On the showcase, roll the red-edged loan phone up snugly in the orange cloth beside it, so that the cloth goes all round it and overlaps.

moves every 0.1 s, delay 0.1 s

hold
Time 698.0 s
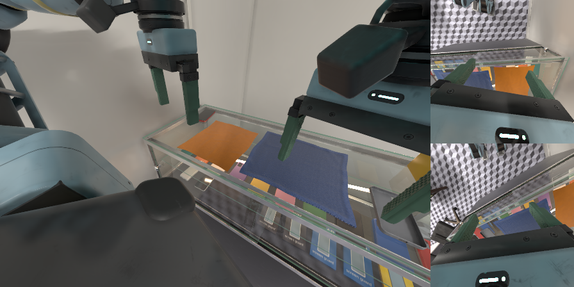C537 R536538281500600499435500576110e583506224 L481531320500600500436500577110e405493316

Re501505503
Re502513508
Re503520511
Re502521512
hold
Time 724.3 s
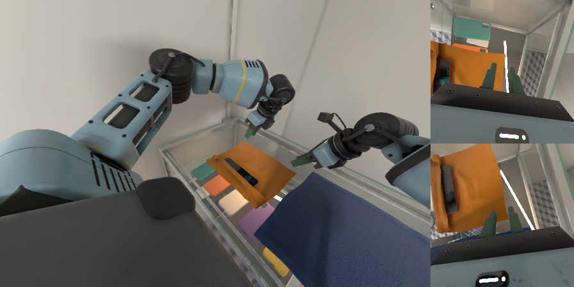C537 R566583338466582546581500559026e586543236 L537585378479593529580500559026e474520345

hold
L501499501
hold
hold
hold
R493516501 L495516500
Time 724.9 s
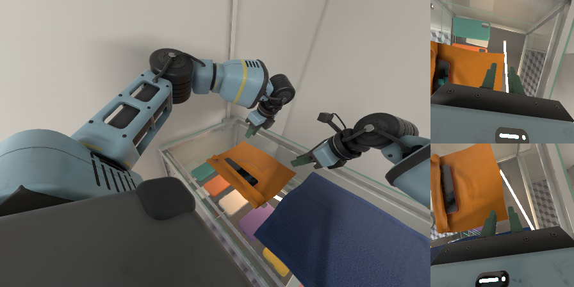C537 R566583338466582547581500559026e586543236 L537585378479593529580500559026e474519345

R488530501 L490531500
R491531501 L491531501
R497520500 L497520501
R500511499 L500510499
L501504499
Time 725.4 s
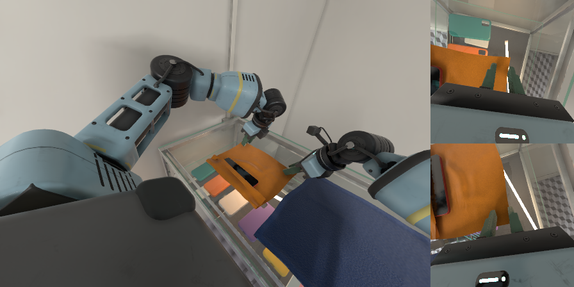C537 R563594339466582547581500559026e586549236 L534596378479593529580500559026e472523347

hold
hold
L500504501
L500506501
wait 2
R500505500498500499492 L500505500499500500492
R499503499498500499490 L499504500500500500490
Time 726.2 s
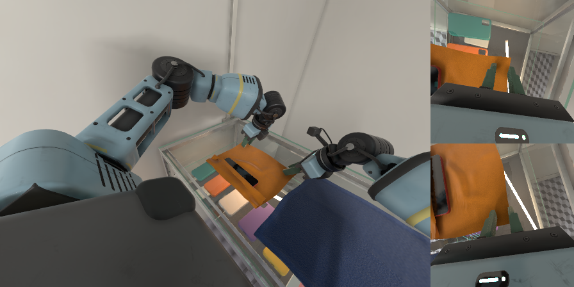C537 R563594339466581547581500559026e587549236 L534597378479593529580500559026e473524347

R499503499499500499492 L498504500500500500492
R499503499500499500492 L497504500500500500492
R499503499 L497504499
R499503499499500500500
L498504500
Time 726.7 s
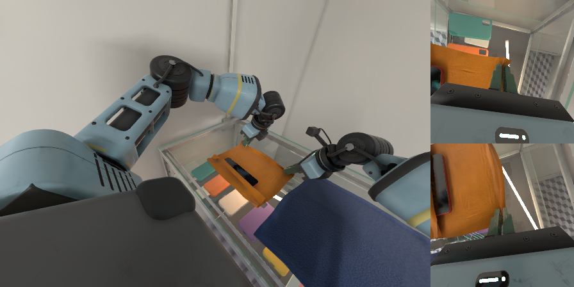C537 R562594338466581547580500560005e587549236 L533597377479593529581499559006e472523347

Le499505502
R500503500499500500495 L499504500499500501495
hold
L499504501
hold
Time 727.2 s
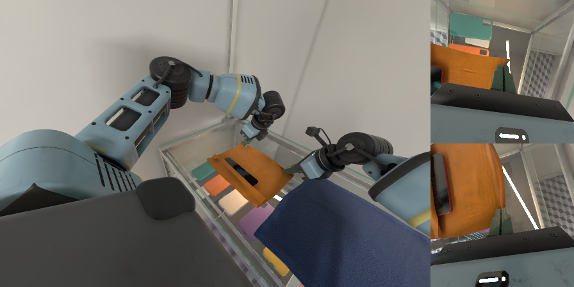C537 R562594338466582546580500559002e587549236 L533596377479593529581500559002e471524347

hold
R491484494 L490486494498500503500
R481467486 L481469487496500505500
R473459480 L474462482495500506500
R467467476500500500500 L469468477495500507500e477486499
R464476474 L466476475495499506500e473492501
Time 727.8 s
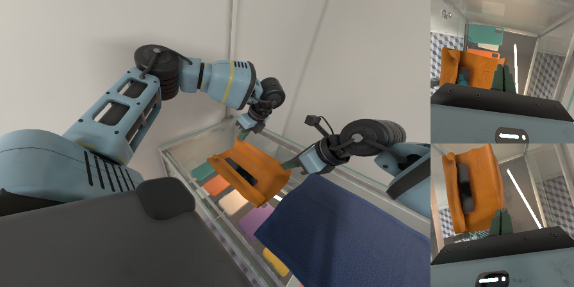C537 R552581331466582546581500559002e590541232 L524584371472593524581509559002e466518347

R462485473e507479488 L463485473495499506500
R459492472e504482491 L461493472495500506500
R458500470e502487494 L460501471496500507500
R460510471e501491496 L461510471496500507500e475500500
R463518473500500501500e499495499 L464518473495500507500e480500499
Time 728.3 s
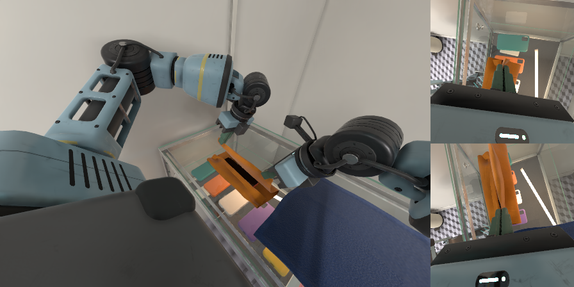C537 R531576315467582546581500559002e593531227 L504579356462591517579522558002e450515347

R471524479e498500502 L472523480495499506500e488502500
R479527486 L481526486495499505500e496508503
R487530491500499500500 L489528492496500505500
R492529494 L494527495497500504500
R497518497 L497517498498500503500
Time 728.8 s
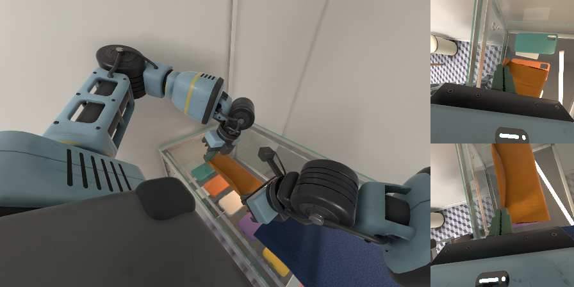C537 R519590306466582546580500559002e592532228 L492592347453588510576534556002e445518348

hold
R500500500
hold
hold
hold
R500500500500500500524 L500501500500500500524
